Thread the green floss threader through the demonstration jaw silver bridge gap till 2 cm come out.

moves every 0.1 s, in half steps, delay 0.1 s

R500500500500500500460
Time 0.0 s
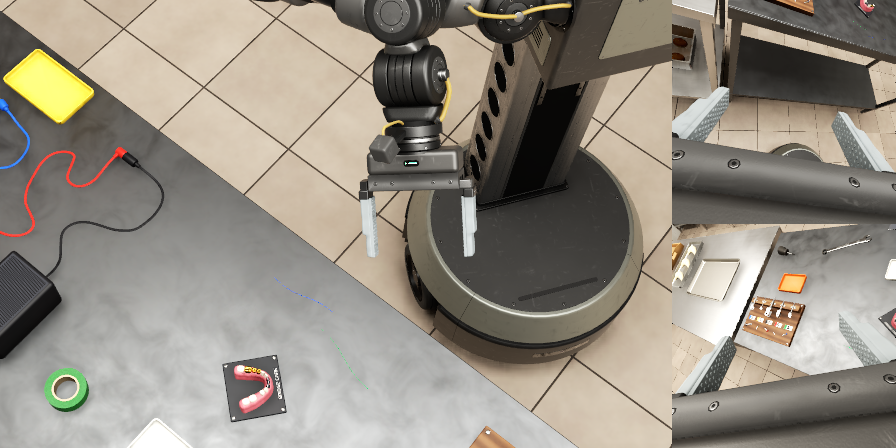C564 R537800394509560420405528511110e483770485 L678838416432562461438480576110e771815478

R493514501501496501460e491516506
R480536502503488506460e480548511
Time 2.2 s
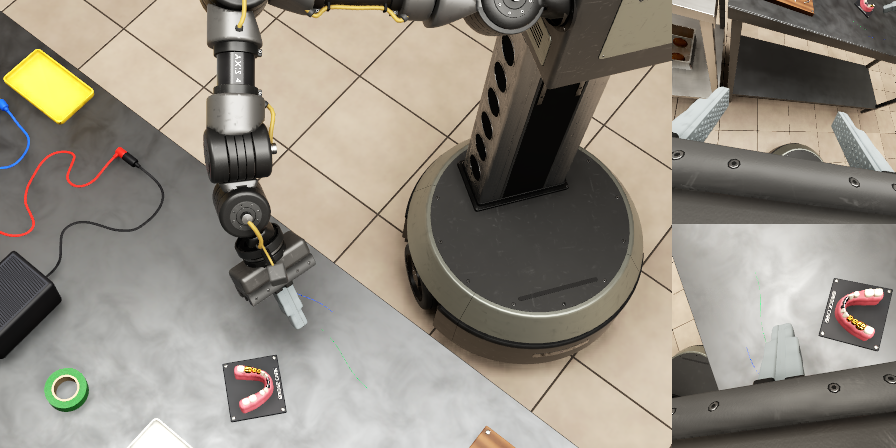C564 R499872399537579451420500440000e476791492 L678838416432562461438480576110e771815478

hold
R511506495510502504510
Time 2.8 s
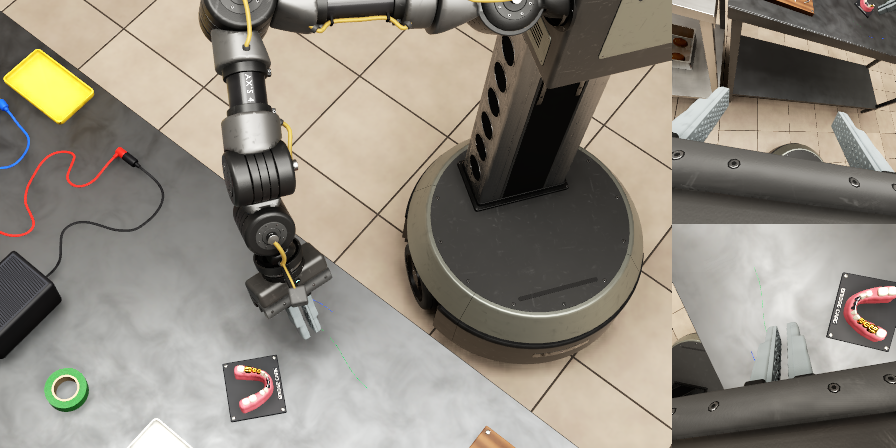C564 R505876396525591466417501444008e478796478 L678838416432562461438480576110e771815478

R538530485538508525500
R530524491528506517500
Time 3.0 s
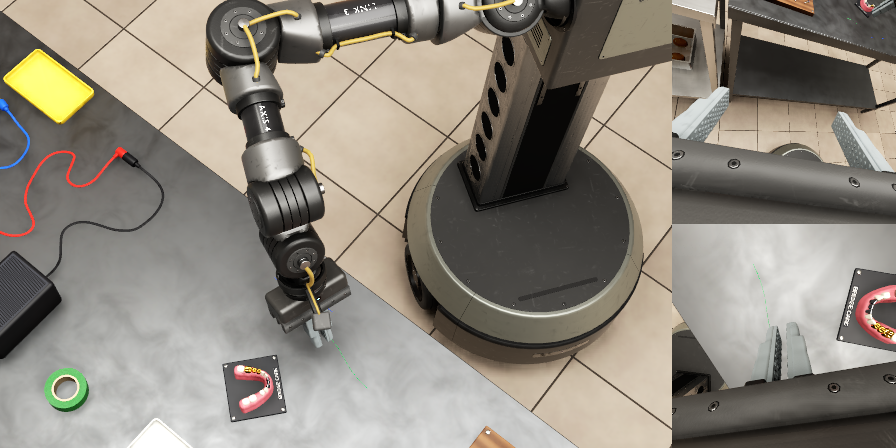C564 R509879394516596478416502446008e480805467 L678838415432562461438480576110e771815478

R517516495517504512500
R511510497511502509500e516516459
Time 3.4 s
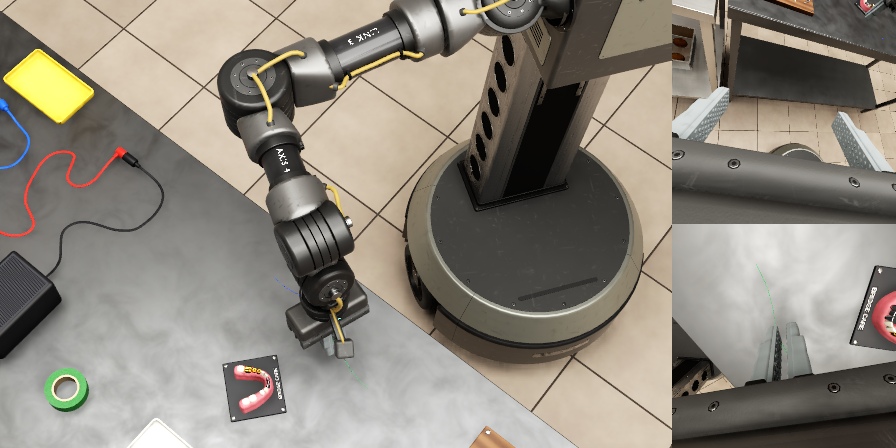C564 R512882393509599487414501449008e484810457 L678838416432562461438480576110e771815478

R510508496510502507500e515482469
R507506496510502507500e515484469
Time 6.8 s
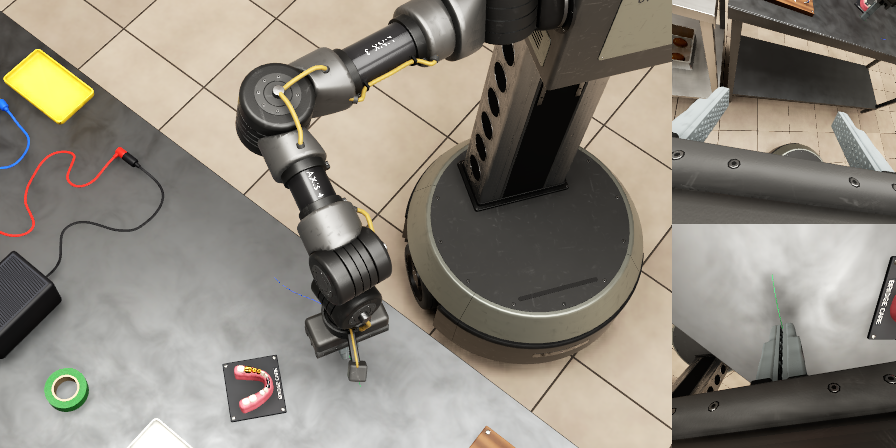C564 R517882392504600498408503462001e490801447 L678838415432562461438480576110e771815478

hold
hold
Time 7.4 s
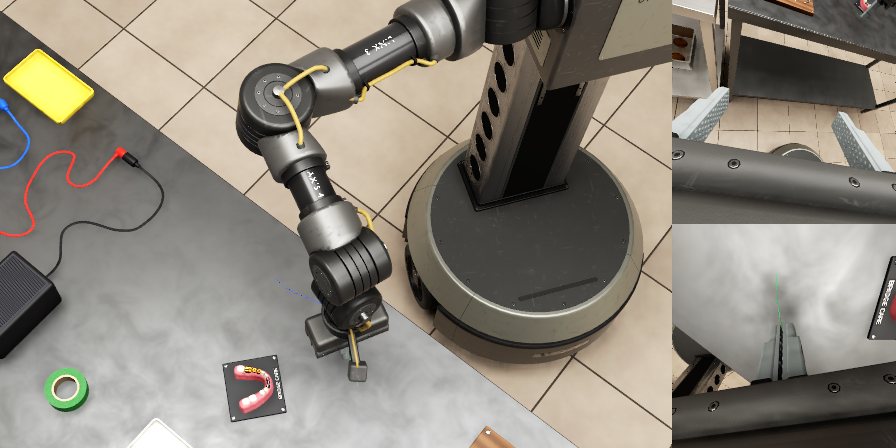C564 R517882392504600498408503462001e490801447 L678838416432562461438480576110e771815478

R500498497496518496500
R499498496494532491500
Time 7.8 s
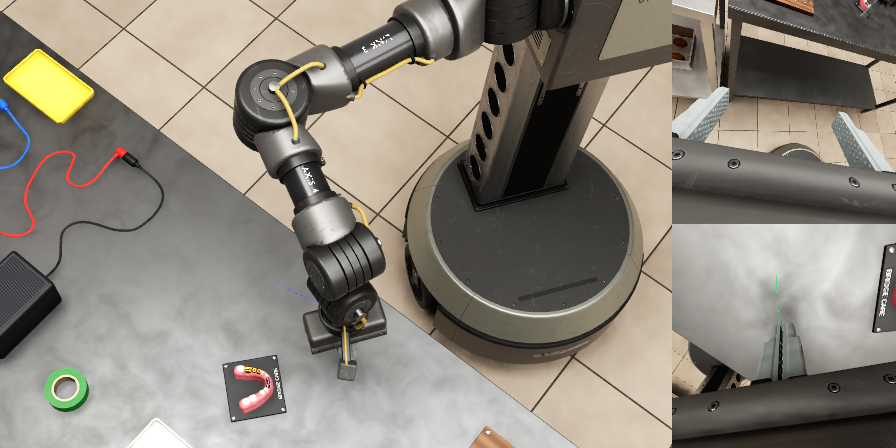C564 R517882391509599493402507482001e488803450 L678838416432562461438480576110e771815478

R496498490492550483500
R496496490490550484500
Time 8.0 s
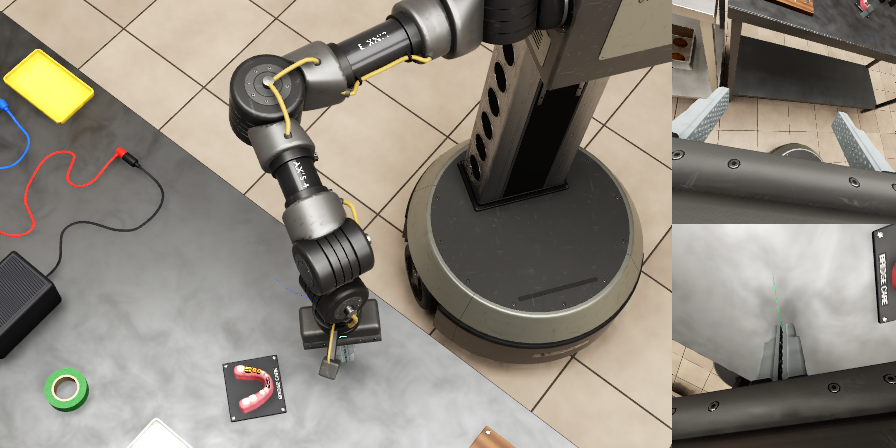C564 R516882389513598489401513500001e486804453 L678838415432562461438480576110e771815478

R496496490492550486500
R493498490492548486500
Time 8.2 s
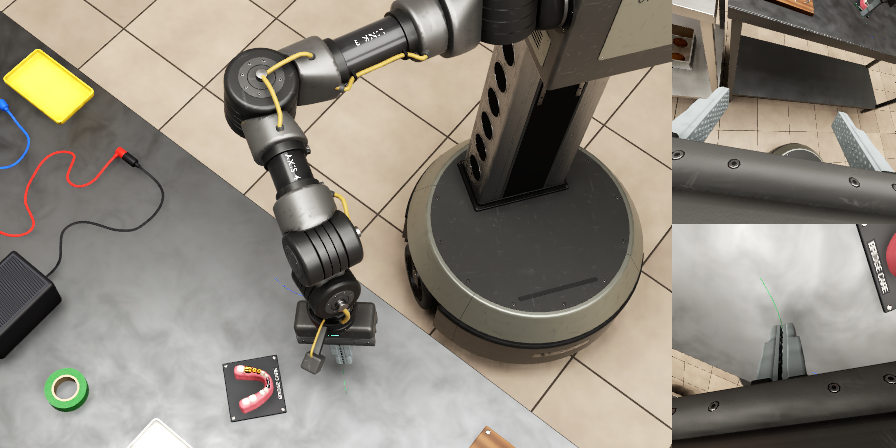C564 R516881388516597483403519518001e485805456 L678838416432562461438480576110e771815478

R493500490490550484500
R493498490490550484500
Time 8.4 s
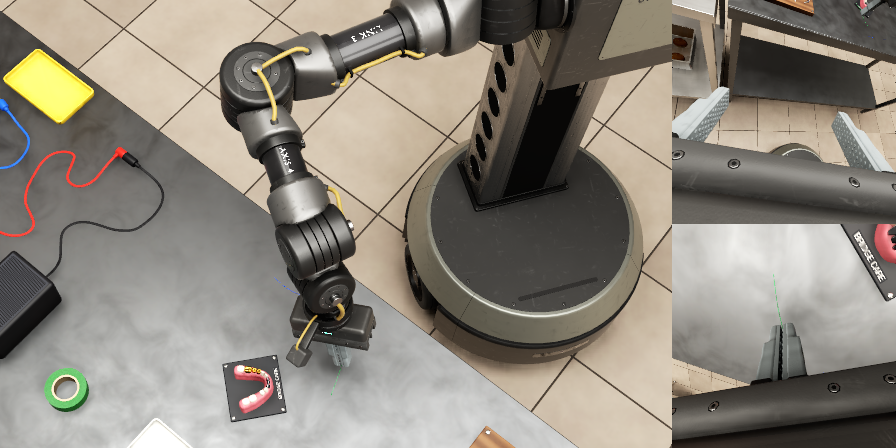C564 R515882387517596477409524534001e483806460 L678838415432562461438480576110e771815478

R490496490490550484500
R490498490492548486500
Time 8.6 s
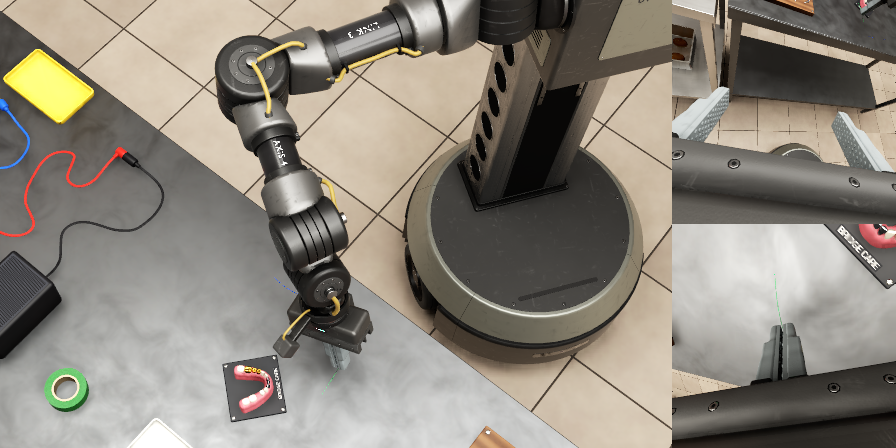C564 R514881386518594471418531549001e482807463 L678838416432562461438480576110e771815478

R490500490493550484500
R487500490492550483500
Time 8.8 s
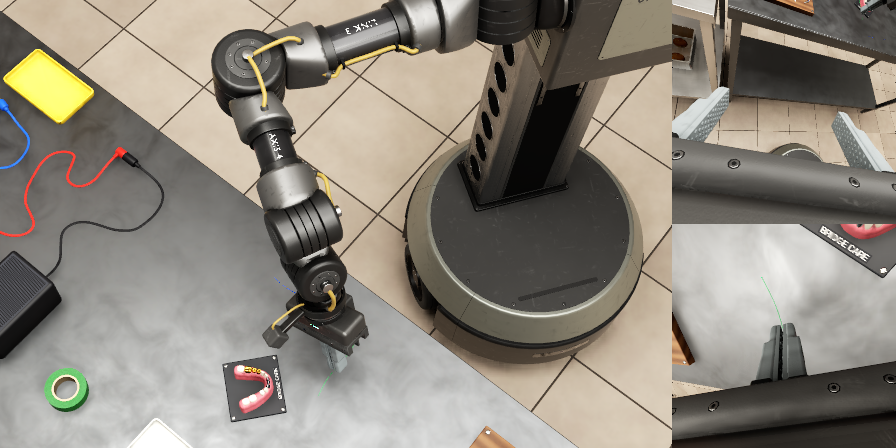C564 R513881385517592465430536562001e481808466 L678838416432562461438480576110e771815478

R485500490490550484500
R485502493492548486500
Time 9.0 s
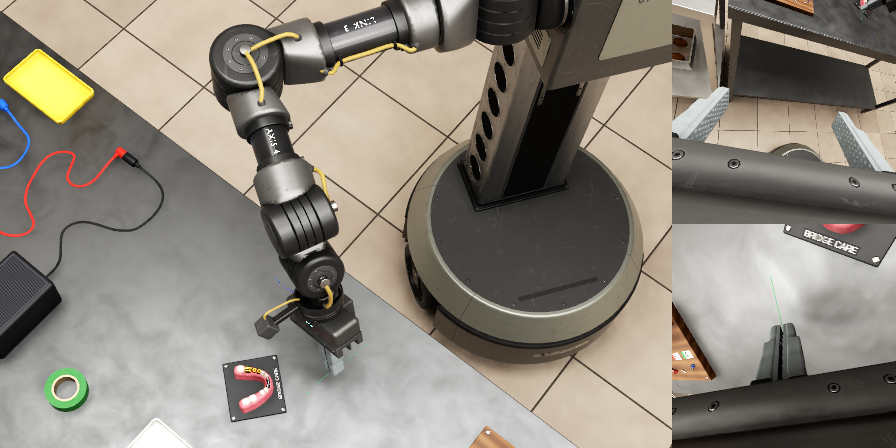C564 R511881384516590459445542572001e480809469 L678838415432562461438480576110e771815478

R485502493492550486500
R480502491492550486500
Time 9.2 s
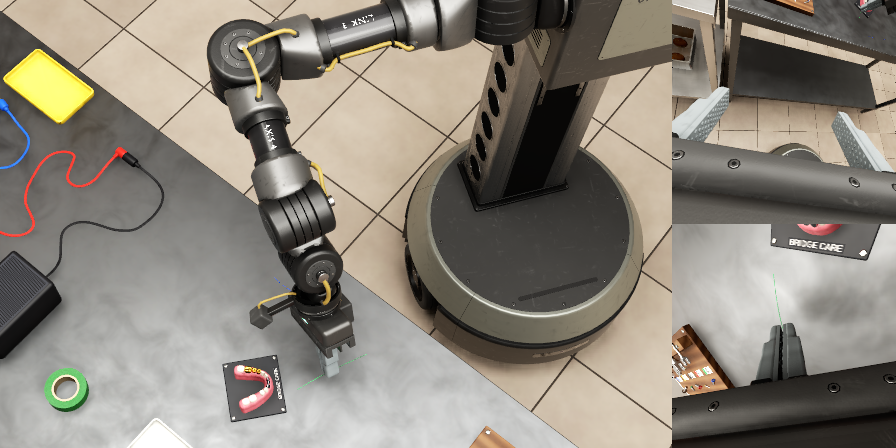C564 R509882383513588454461547579001e479809471 L678838416432562461438480576110e771815478

R479504493492548486500
R482504495493538487500
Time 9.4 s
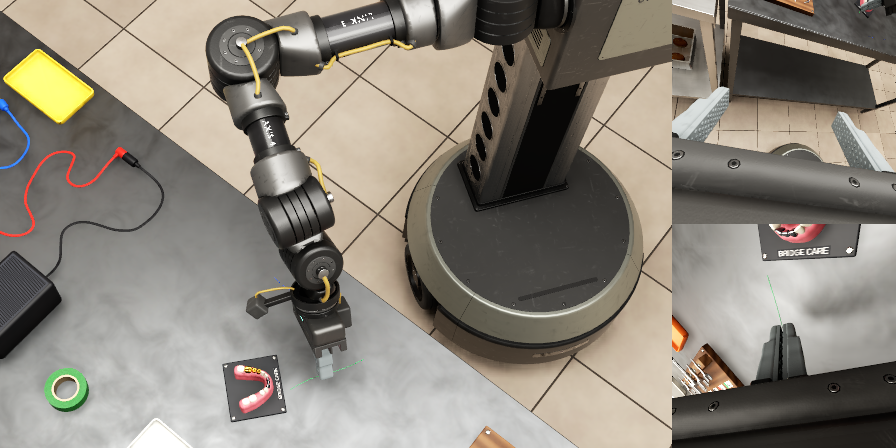C564 R507882382509586450479551584001e478810473 L678838415432562461438480576110e771815478

R487504498494526491500
R493502498497514497500
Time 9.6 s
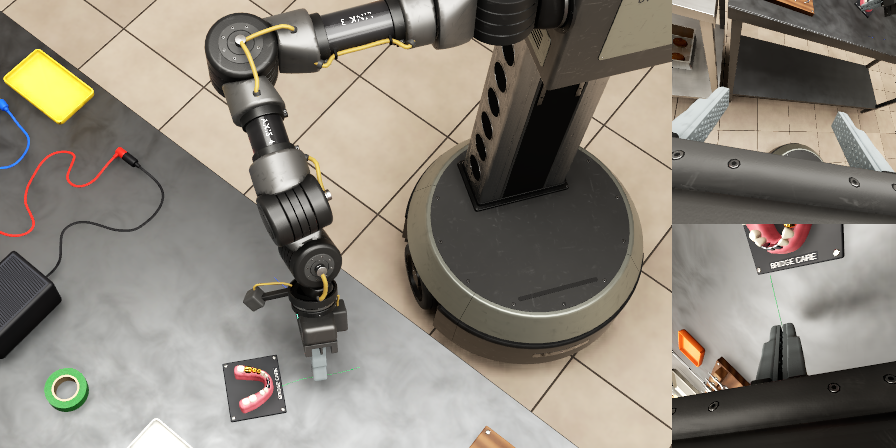C564 R506882382506585447489553584001e478810474 L678838416432562461438480576110e771815478

hold
R500498500500500500500
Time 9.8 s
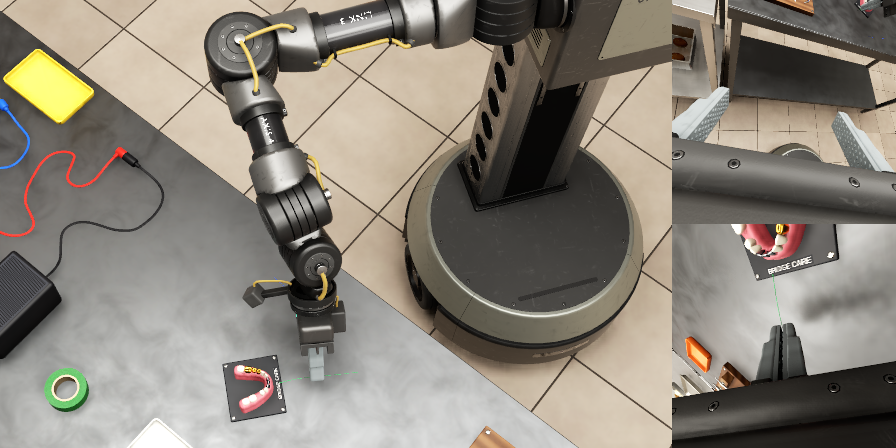C564 R505882382505585447491553584001e478810474 L678838416432562461438480576110e771815478

hold
hold
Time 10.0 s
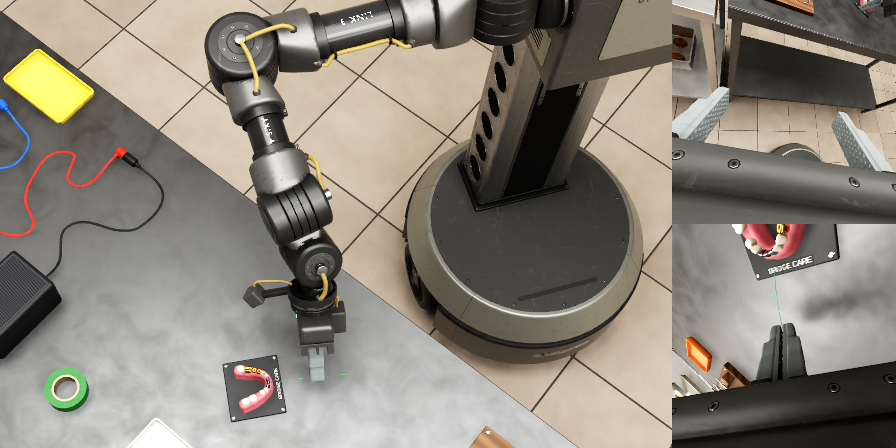C564 R505882382506585447491553584001e478810474 L678838415432562461438480576110e771815478

R494506506
R489512508
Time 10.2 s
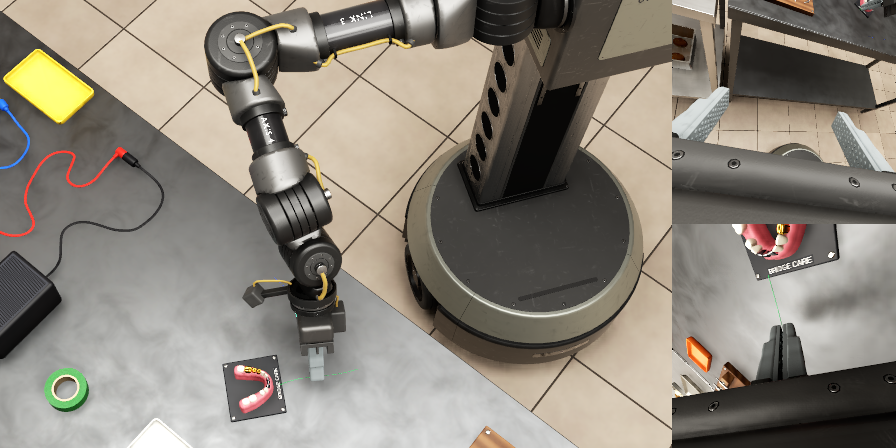C564 R505883382506585447491553584001e478810475 L678838416432562461438480576110e771815478

R490510507
hold
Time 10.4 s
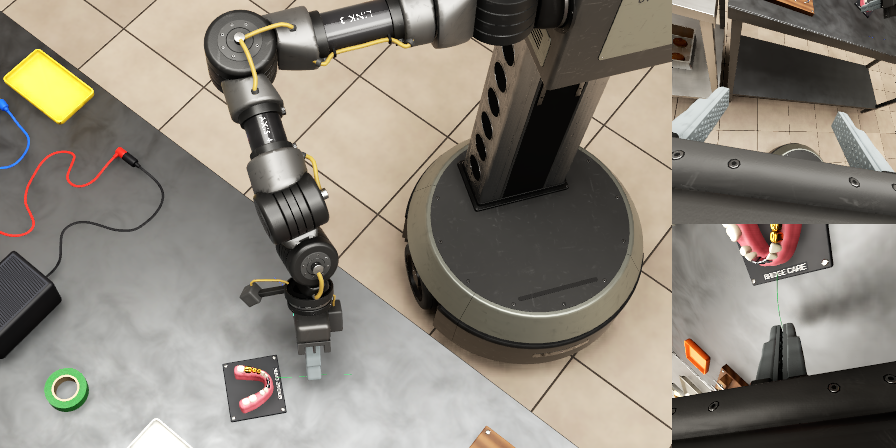C564 R504884383506585447491553584001e478810476 L678838416432562461438480576110e771815478

hold
hold
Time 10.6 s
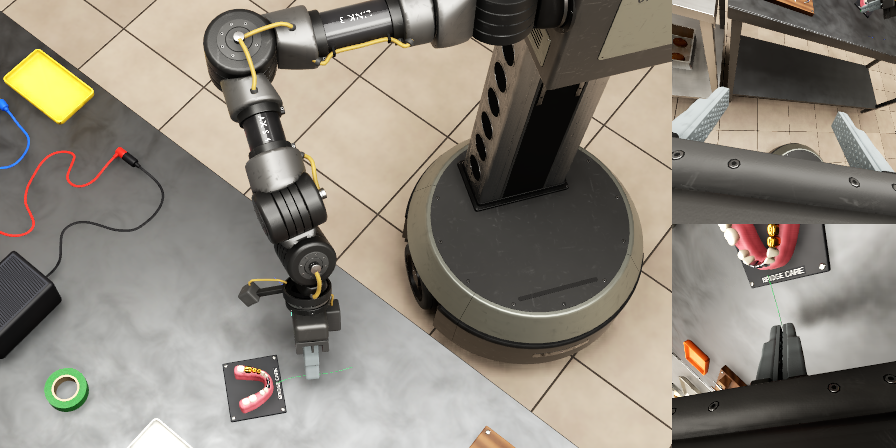C564 R504884383506585447491553584001e478810476 L678838416432562461438480576110e771815478

hold
hold
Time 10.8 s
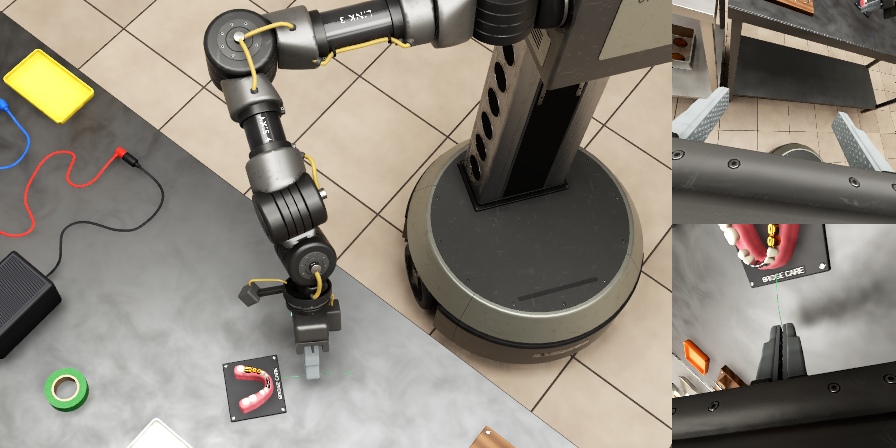C564 R504884383506585447491553584001e478810476 L678838415432562461438480576110e771815478

R501500496
R503500492
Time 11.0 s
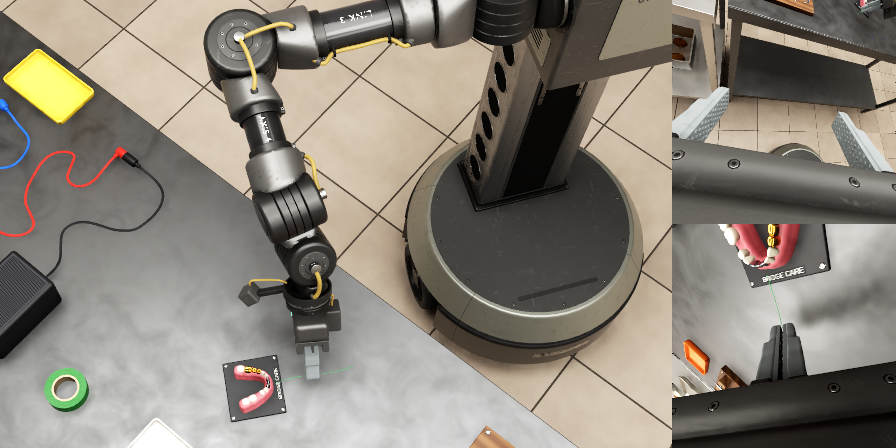C564 R504884383506585447491553584001e478810475 L678838416432562461438480576110e771815478

hold
hold
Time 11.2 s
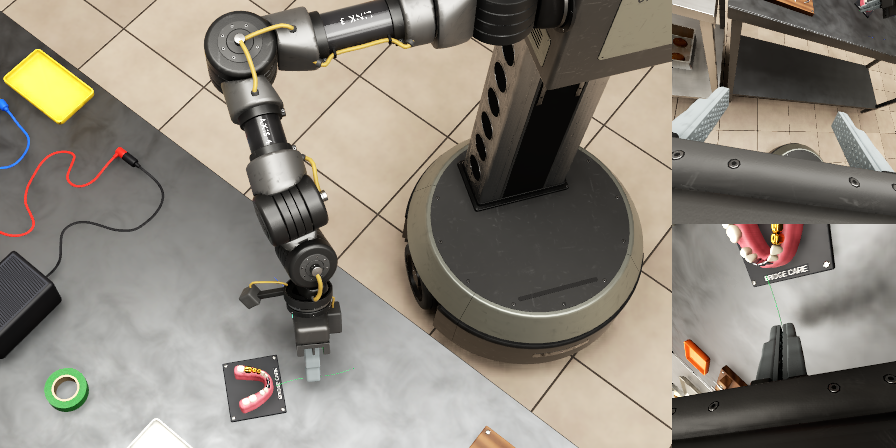C564 R504884382506585447491553584001e478810474 L678838415432562461438480576110e771815478

hold
hold
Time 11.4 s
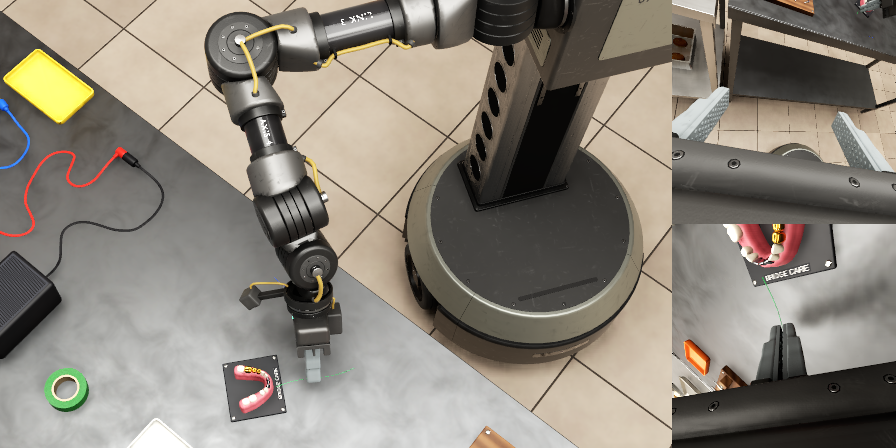C564 R504884382506585447491553584001e478810474 L678838415432562461438480576110e771815478

hold
R497498506
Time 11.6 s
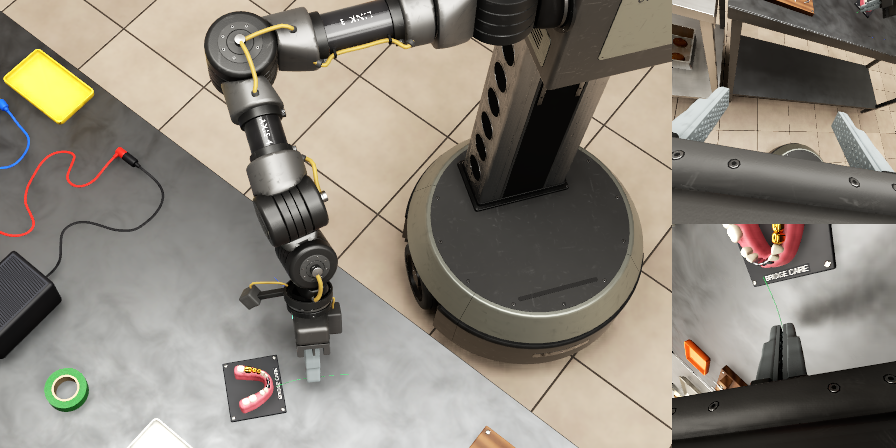C564 R504884382506585447491553584001e478810474 L678838416432562461438480576110e771815478

R496496510
R497496508
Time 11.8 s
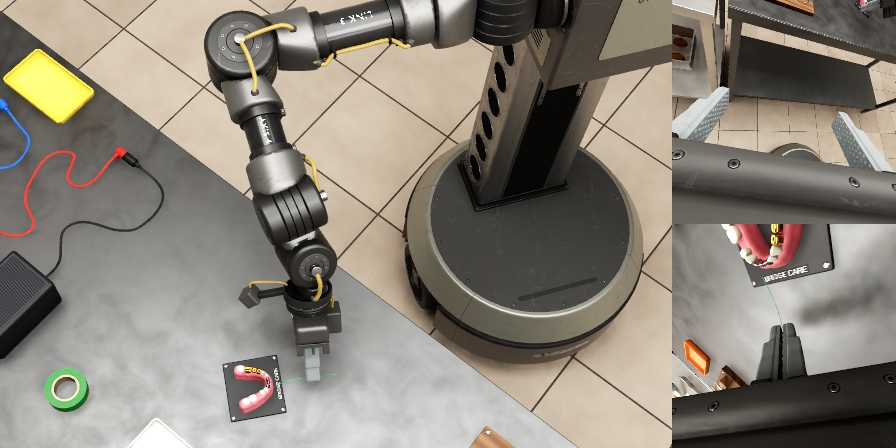C564 R504884383506585447491553584001e478810476 L678838415432562461438480576110e771815478

hold
R501500501
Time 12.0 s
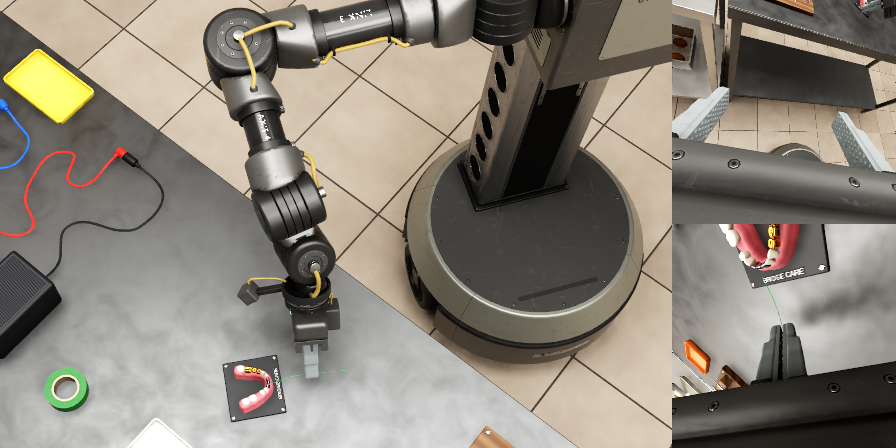C564 R503883384506585447491553584001e478810476 L678838416432562461438480576110e771815478

hold
hold
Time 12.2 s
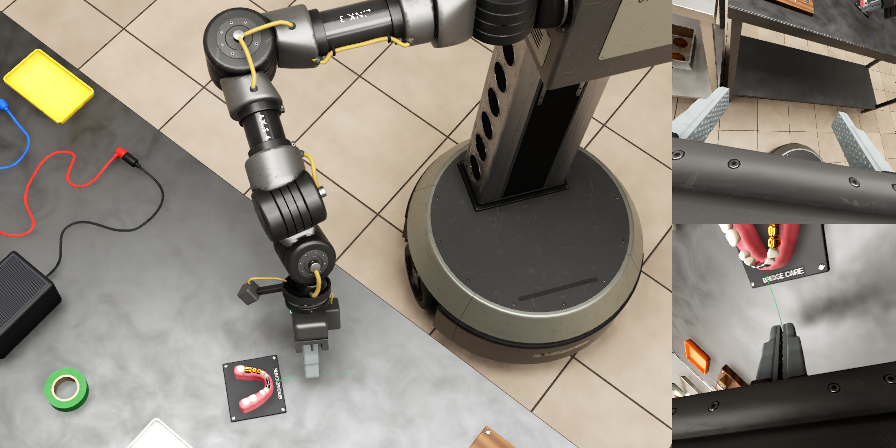C564 R504884384506585447491553584001e478810476 L678838415432562461438480576110e771815478

R496500501
R493502501
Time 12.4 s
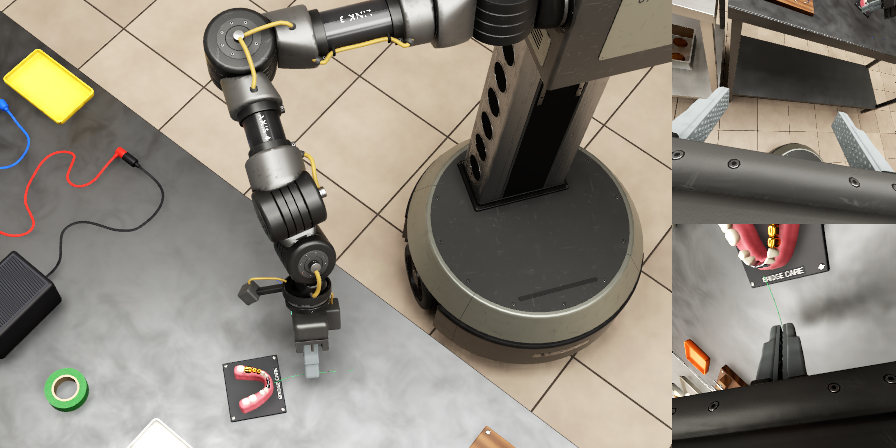C564 R503884384506585447491553584001e478810476 L678838416432562461438480576110e771815478

R489502500
R487500498
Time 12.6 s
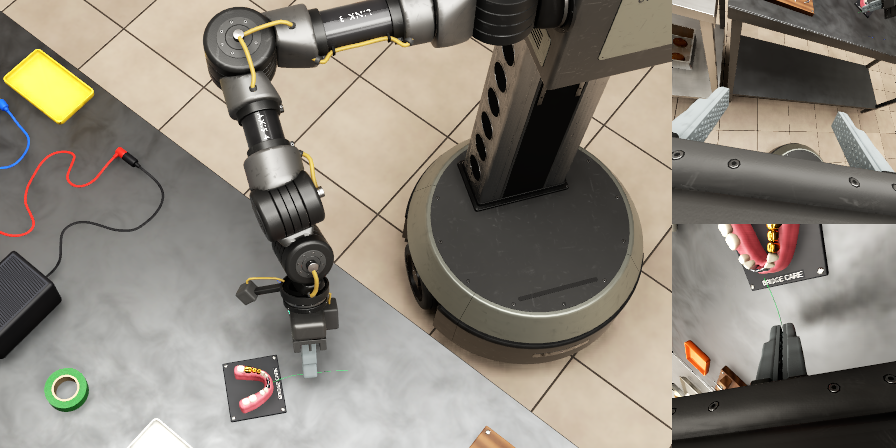C564 R502884384506585447491553584001e477810477 L678838416432562461438480576110e771815478

R486500497
R487500496
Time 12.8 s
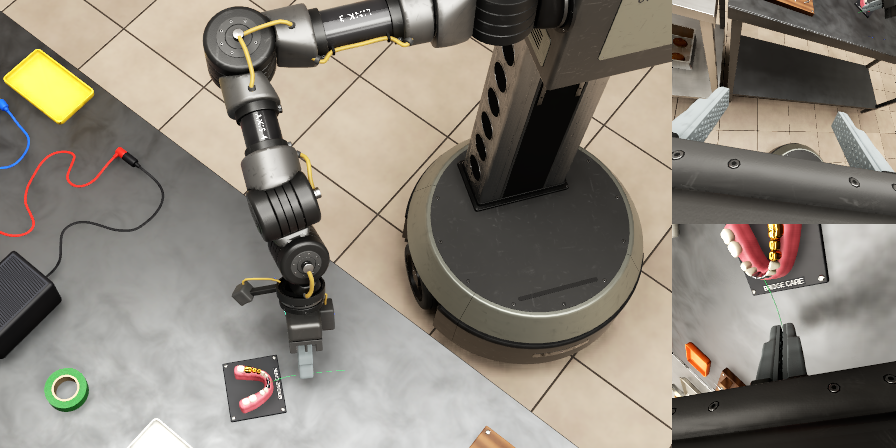C564 R501884383506585447491553584001e477810477 L678838415432562461438480576110e771815478

R492500497
hold
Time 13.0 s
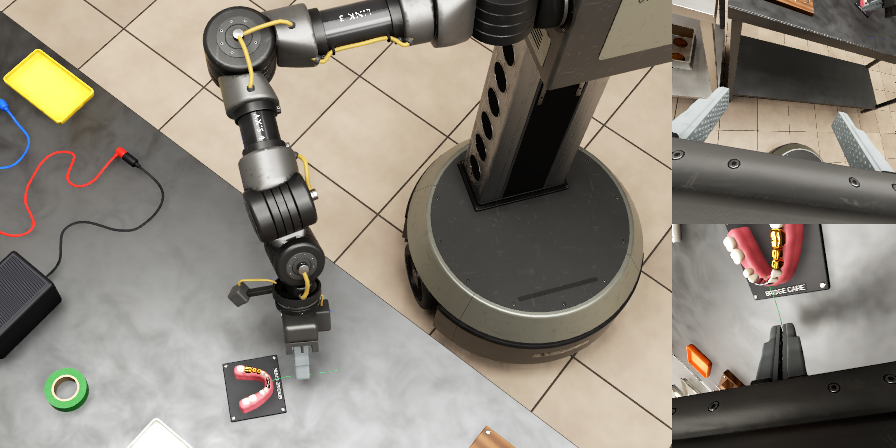C564 R500884383506585447491553584001e477810477 L678838416432562461438480576110e771815478

R500500500
hold
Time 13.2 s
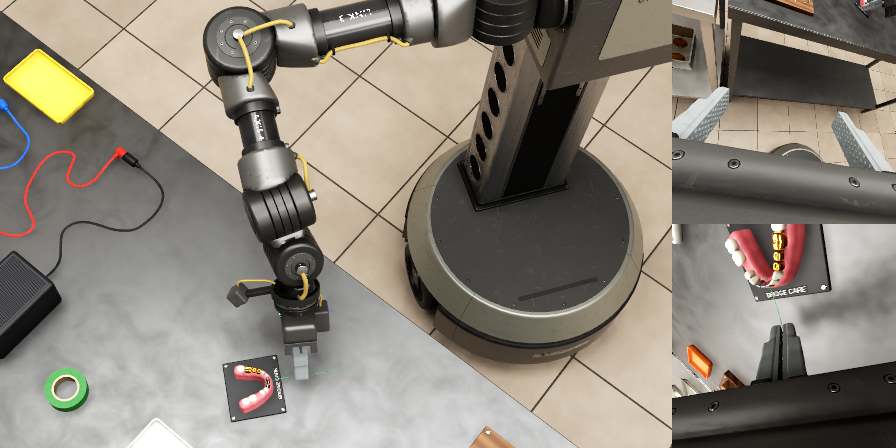C564 R500884383506585447491553584001e477810477 L678838416432562461438480576110e771815478

hold
hold
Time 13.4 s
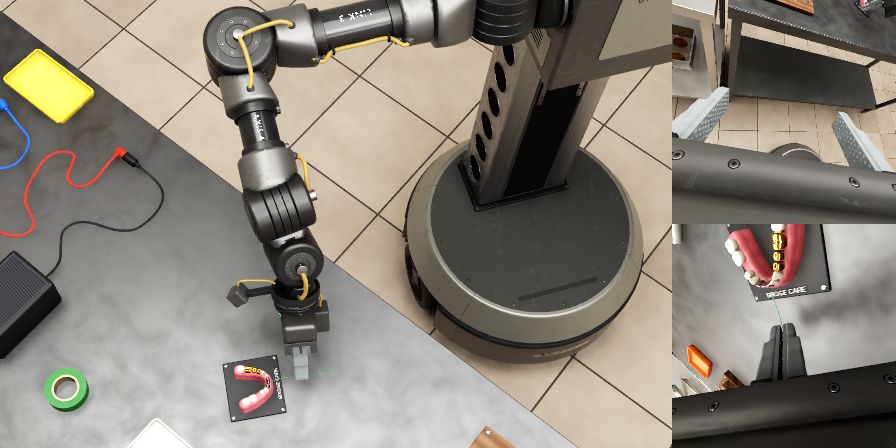C564 R500884383506585447491553584001e477810477 L678838416432562461438480576110e771815478

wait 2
R493502498500500506500
R485504495500500511500
R478504491498500516500
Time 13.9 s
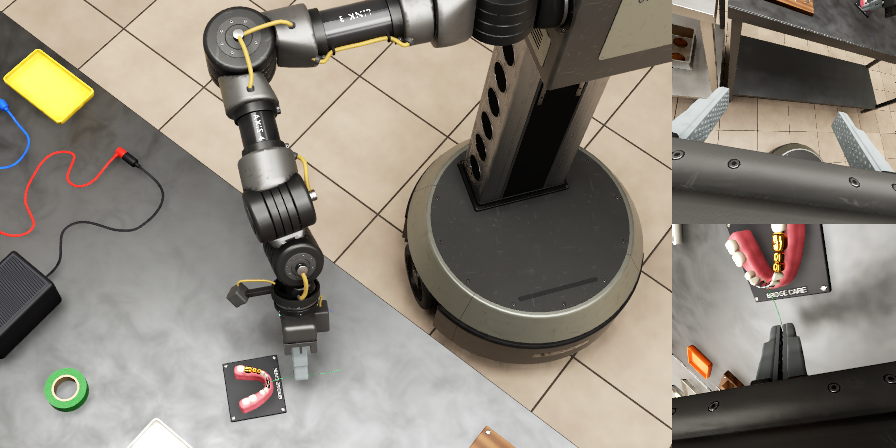C564 R499884383503585447490553584001e478810476 L678838416432562461438480576110e771815478

R475504491498500518500
R477504494498500518500
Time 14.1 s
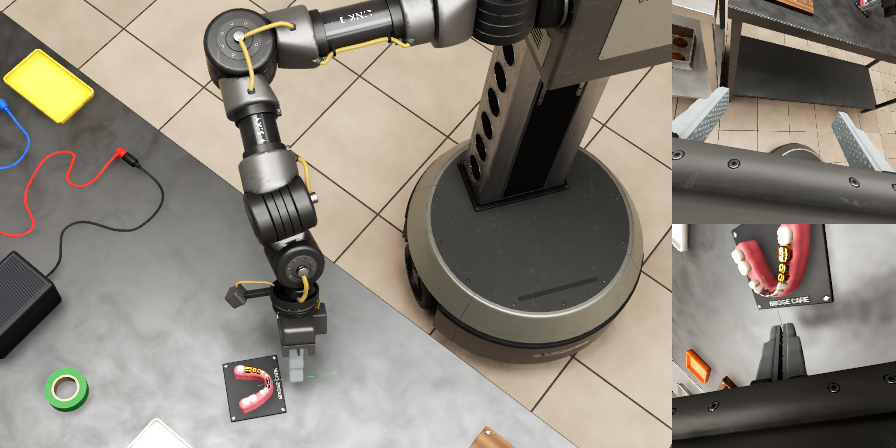C564 R496885382499585447486553584001e478810475 L678838416432562461438480576110e771815478

R480502497498502516500
R487500498
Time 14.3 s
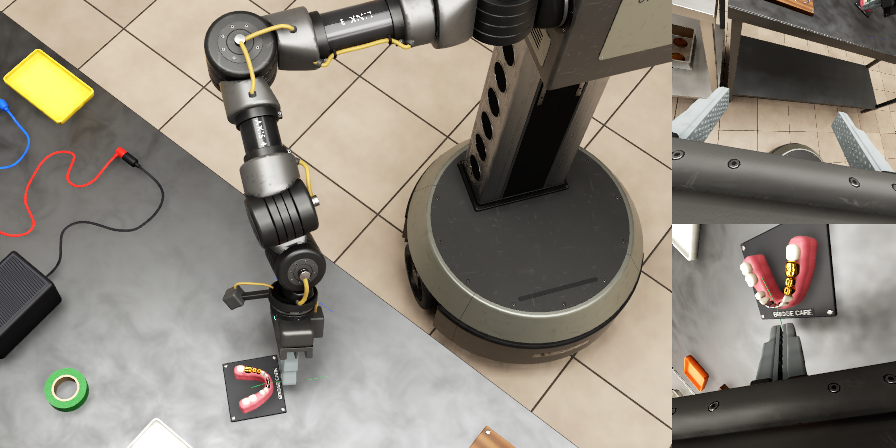C564 R494885381493584446483552584001e478810474 L678838415432562461438480576110e771815478

R496498499500500503500
hold
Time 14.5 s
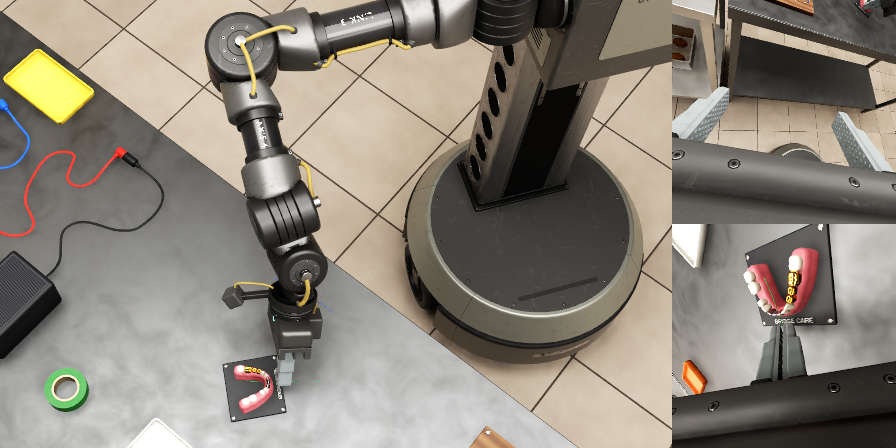C564 R493885381491584446483552584001e478810474 L678838416432562461438480576110e771815478

hold
R501500501500500500508
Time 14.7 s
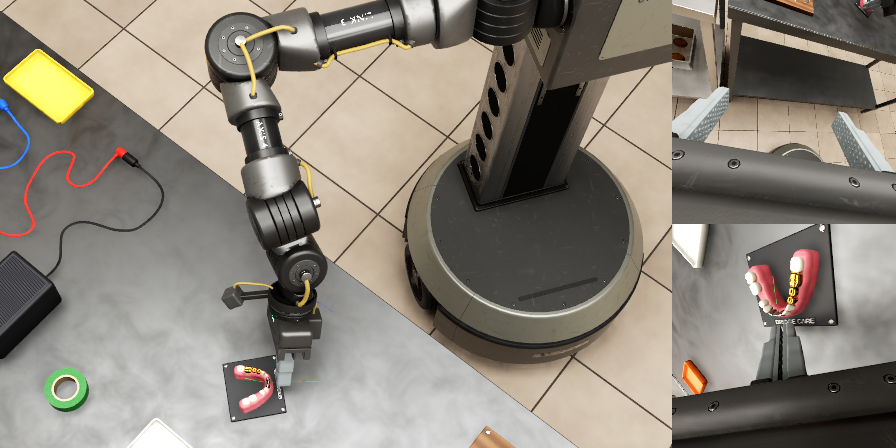C564 R493885381491584446482552584001e478810474 L678838416432562461438480576110e771815478

hold
hold
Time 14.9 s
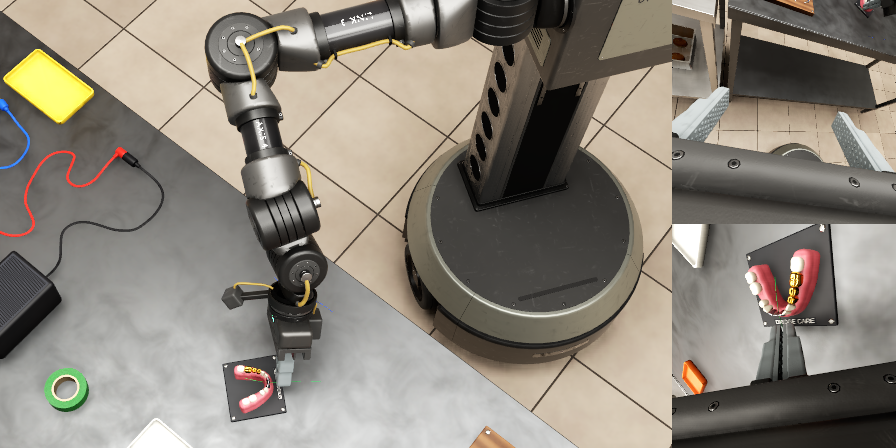C564 R493885381491584446482552584002e478810474 L678838415432562461438480576110e771815478

hold
hold
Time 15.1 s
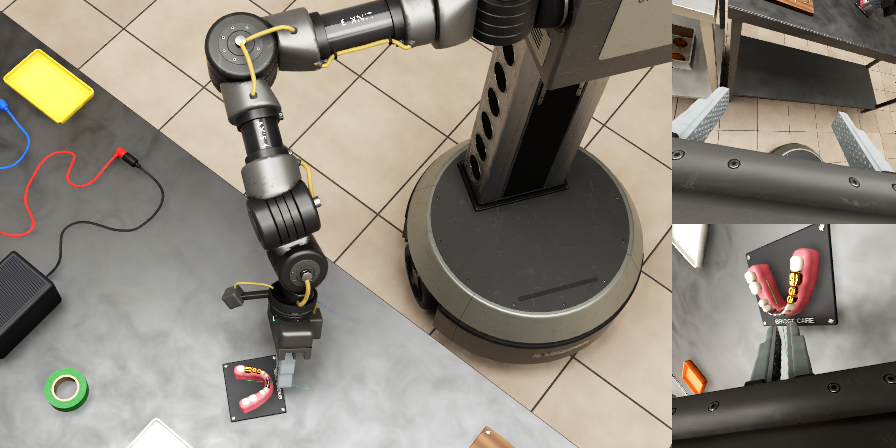C564 R493885381491584446482552584008e478810474 L678838416432562461438480576110e771815478

R500500500
hold
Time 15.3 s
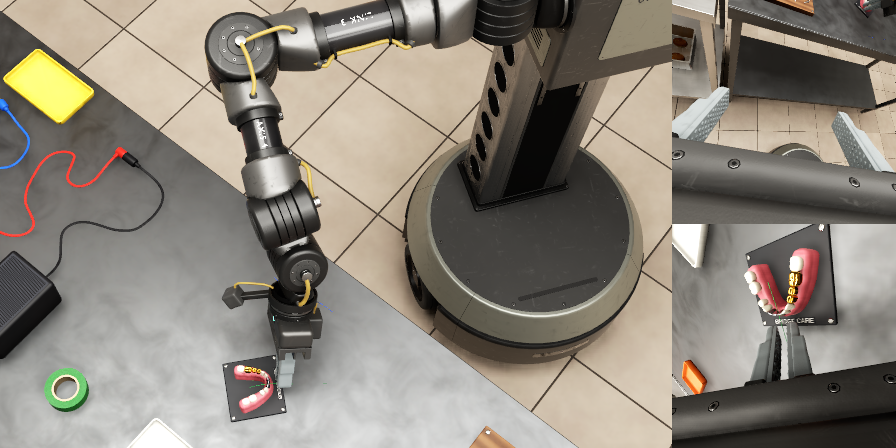C564 R493885381491584446482552584008e478810474 L678838416432562461438480576110e771815478

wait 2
R500502503
hold
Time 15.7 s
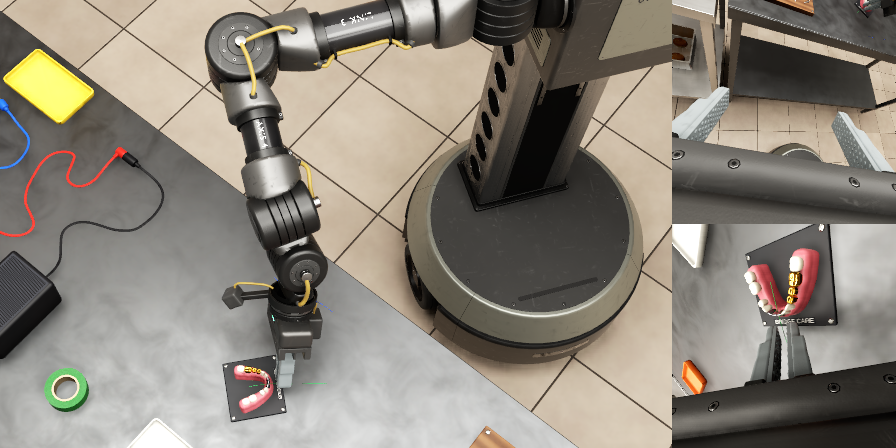C564 R493885381491584446482552584008e478810474 L678838416432562461438480576110e771815478

R499500504
R499498504
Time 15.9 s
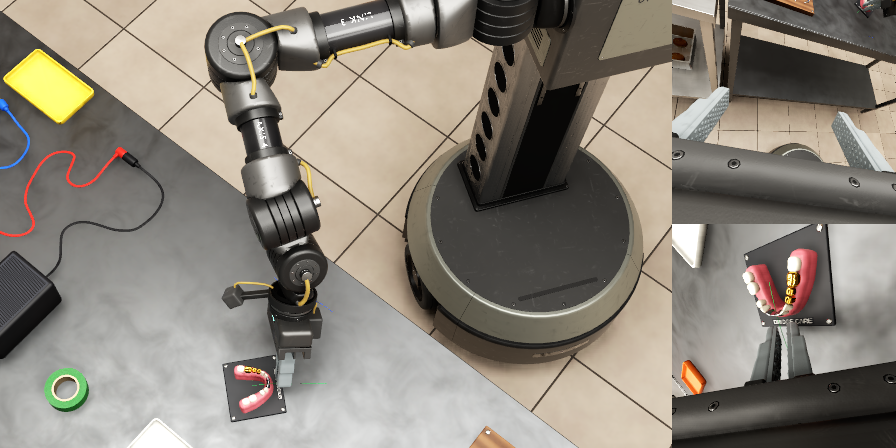C564 R493886381491584446482552584008e478810474 L678838416432562461438480576110e771815478

R501494507
R505476511500500503500
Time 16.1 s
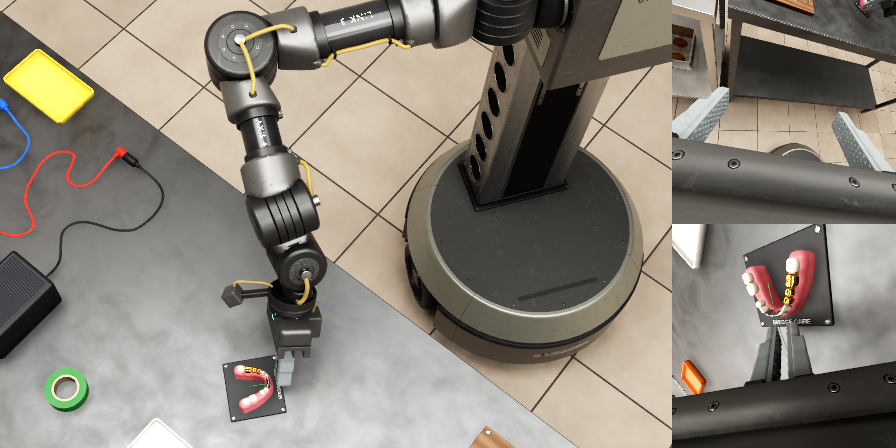C564 R493885382491584446482552584008e478810475 L678838415432562461438480576110e771815478

R510458519504502507500
R518440519510504519500
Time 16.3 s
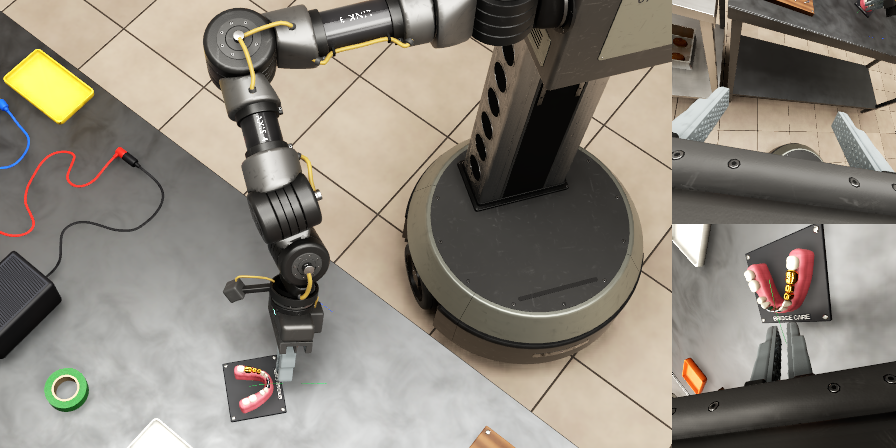C564 R494881384489584447481551584008e478810476 L678838415432562461438480576110e771815478

R527430513514506529500
R525442506514506529500
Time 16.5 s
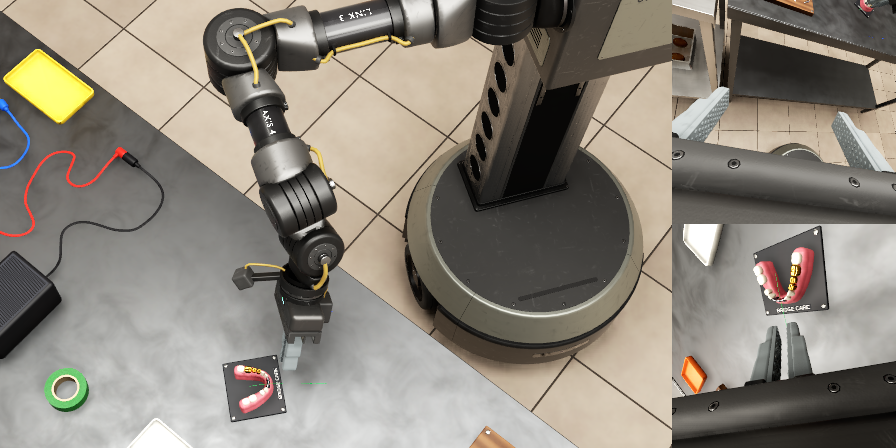C564 R496874386480585451478545587008e479808471 L678838416432562461438480576110e771815478

R517462500511504523500
R507482499507502513500
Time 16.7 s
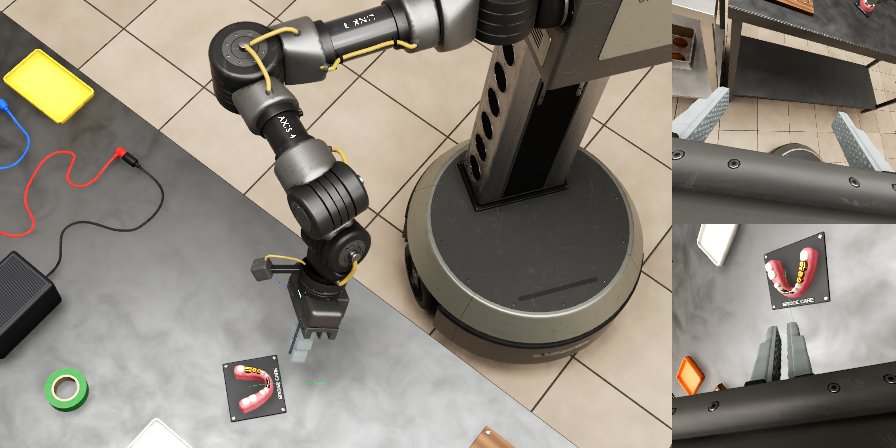C564 R498870386472585455476540589008e481807465 L678838415432562461438480576110e771815478

hold
hold
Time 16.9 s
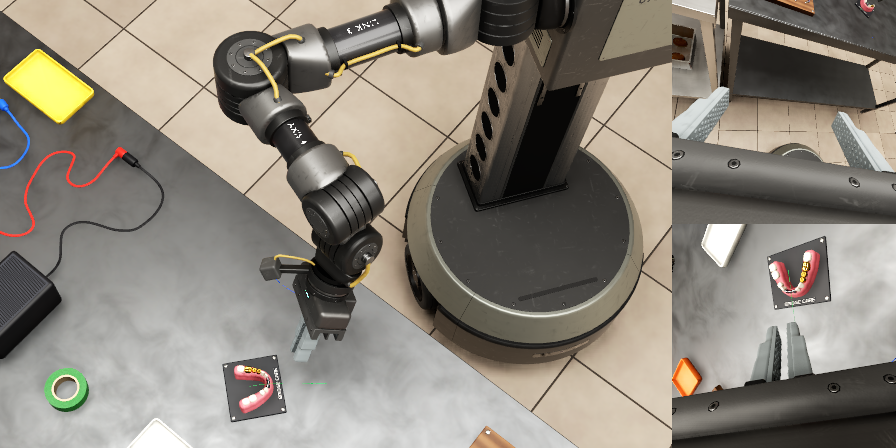C564 R498869386470585456476538589008e482806463 L678838415432562461438480576110e771815478

hold
hold
